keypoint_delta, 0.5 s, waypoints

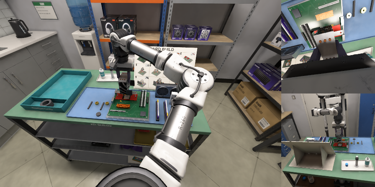R -94 372 516, 0 100 0, -99 0 11, 44. Base. Head -11 43. Camera 540, 0 68 73, 100 0 0

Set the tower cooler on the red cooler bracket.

R502511501490500502510500498 B500500500
